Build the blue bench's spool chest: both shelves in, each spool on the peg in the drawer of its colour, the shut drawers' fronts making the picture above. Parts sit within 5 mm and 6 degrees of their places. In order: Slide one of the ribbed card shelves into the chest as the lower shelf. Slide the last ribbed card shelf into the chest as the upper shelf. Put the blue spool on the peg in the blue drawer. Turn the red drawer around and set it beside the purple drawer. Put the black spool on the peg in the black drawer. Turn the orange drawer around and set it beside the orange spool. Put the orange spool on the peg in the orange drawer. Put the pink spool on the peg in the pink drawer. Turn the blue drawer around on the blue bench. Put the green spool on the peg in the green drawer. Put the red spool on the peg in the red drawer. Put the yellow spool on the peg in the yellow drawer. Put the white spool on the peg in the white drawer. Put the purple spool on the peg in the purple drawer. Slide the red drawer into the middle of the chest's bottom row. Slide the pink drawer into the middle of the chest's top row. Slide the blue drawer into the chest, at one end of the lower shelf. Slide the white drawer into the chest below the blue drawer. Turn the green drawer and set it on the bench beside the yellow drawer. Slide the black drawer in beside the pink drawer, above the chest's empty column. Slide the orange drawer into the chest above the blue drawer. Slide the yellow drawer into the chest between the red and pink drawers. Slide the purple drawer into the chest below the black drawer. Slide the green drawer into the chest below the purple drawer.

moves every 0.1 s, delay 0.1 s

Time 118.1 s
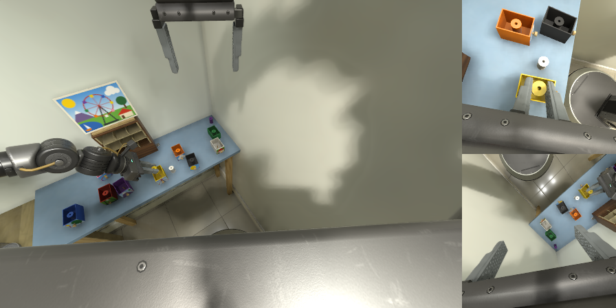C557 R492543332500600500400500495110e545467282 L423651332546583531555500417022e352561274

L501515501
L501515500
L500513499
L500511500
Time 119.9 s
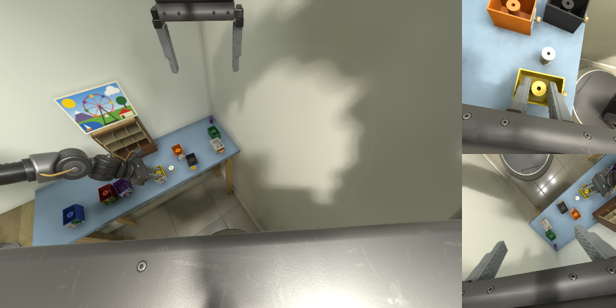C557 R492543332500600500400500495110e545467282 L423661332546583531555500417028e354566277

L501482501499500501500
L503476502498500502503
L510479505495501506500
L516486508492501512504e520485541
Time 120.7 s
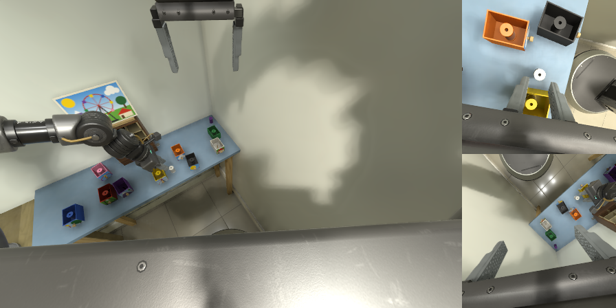C557 R492543332500600500400500495110e545467282 L433652338524596515553499415033e366556298

L505501502
L501500500499500502500
hold
hold
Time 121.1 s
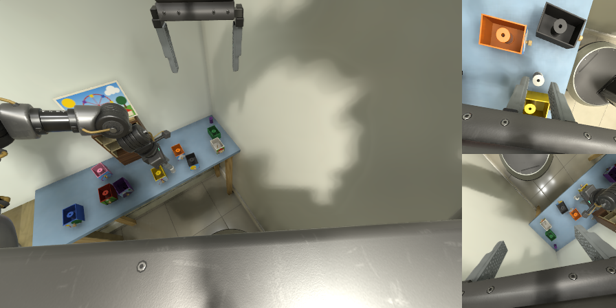C557 R492543332500600500400500495110e546467283 L435652339517598511553500415033e375554308

hold
hold
hold
hold
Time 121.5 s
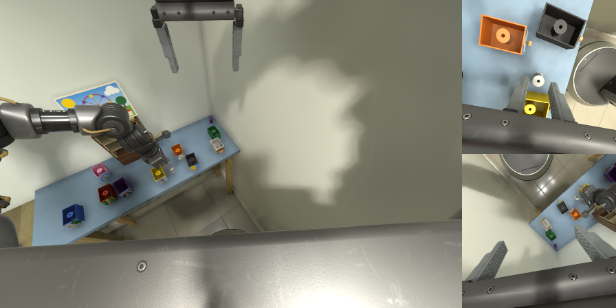C557 R492543332500600500400500495110e545467282 L435652339517598511553500415033e375554308

L501500500
hold
hold
hold
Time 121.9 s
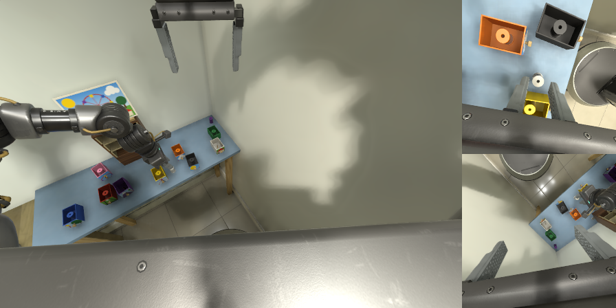C557 R492543332500600500400500495110e545467282 L435652339517598511553500415033e375554308

L500505499
L500511499500500499500
L500518500
L499521500
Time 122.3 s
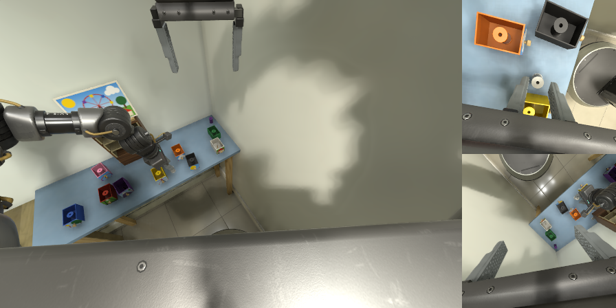C557 R492543332500600500400500495110e545467282 L435657339518598511553499415033e376558308

L500518500
L500512500501500500487
L500506500
hold
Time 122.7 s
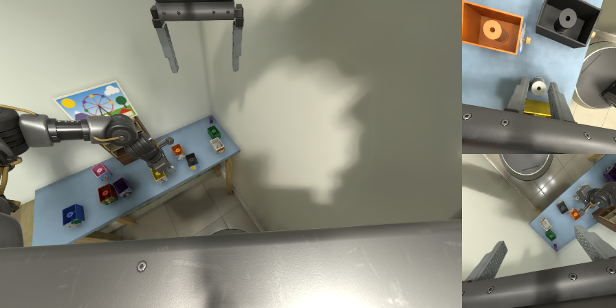C557 R492543332500600500400500495110e545467282 L435662339518598511553500415021e376562308

L500500500500500500497
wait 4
L500497500
L501492500
L505484503
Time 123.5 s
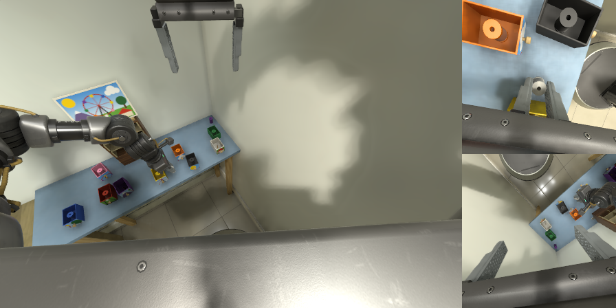C557 R492543332500600500400500495110e545467282 L435662339518598511553500415021e376561308

L511477507
L519473512
L526473517
L533478521
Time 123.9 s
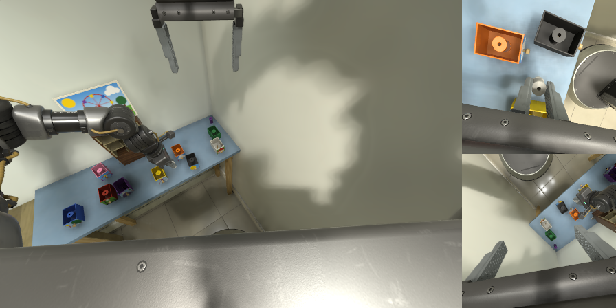C557 R492543332500600500400500495110e546467282 L441652343518598511553500415021e381555313

L537485523e535487525
L540491526500501500500e540492525
L541496527
L541499527
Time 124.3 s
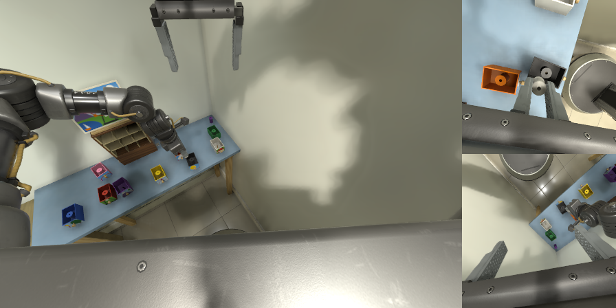C557 R492542332500600500400500495110e545467282 L455646352518598511553500415021e393551320

L541501527
L541502526
L541504526500501500500
L537506523
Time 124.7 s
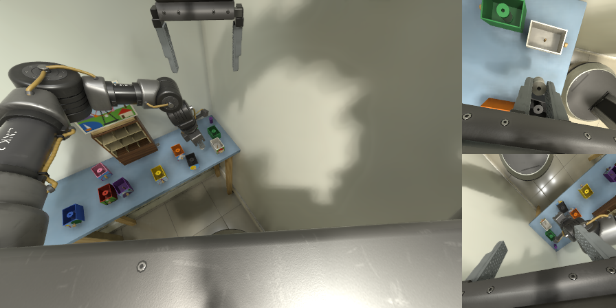C557 R492543332500600500400500495110e545467282 L475647365518598510552499415021e418554330

L530507520
L521506514
L513504508
L506502504
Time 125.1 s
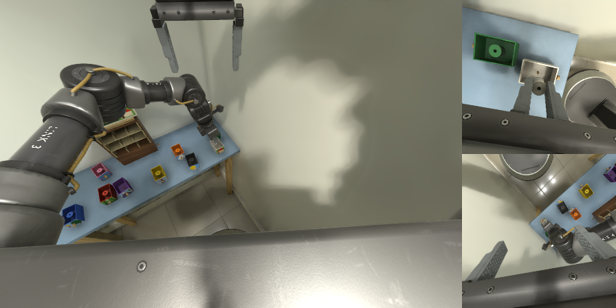C557 R492543332500600500400500495110e545467282 L486649372518598510552499414021e429556331

hold
hold
hold
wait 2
L499500500
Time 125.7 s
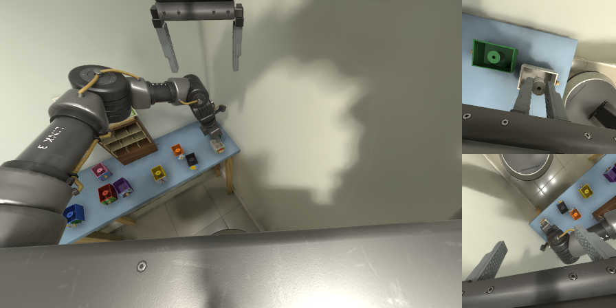C557 R492543332500600500400500495110e545467282 L488650373518598510552500414021e431557331

hold
L499500500
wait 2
L500503500
L500508500
L500513499
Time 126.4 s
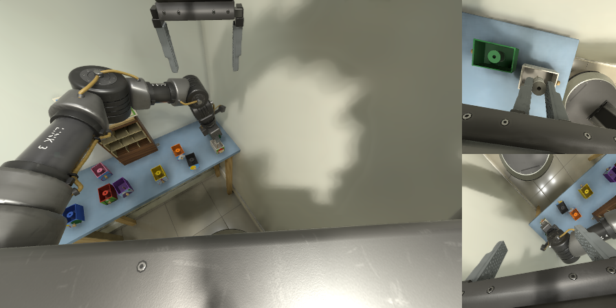C557 R492543332500600500400500495110e545467282 L488651373518598510552500414021e431558331

L500515499
L500514500
L500512500
L501511499
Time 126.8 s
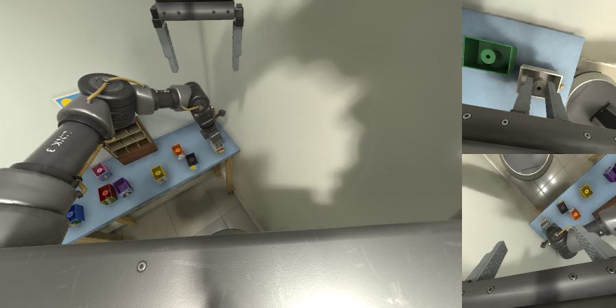C557 R492543332500600500400500495110e545467282 L487657373518598510552500414021e432561331

L500510500
L500508501
L500506500
hold
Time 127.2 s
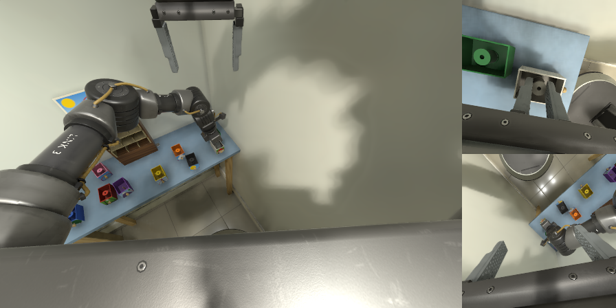C557 R492543332500600500400500495110e545467282 L488661373518598510552499414021e433564331

hold
hold
L500500500500500501507
hold
hold
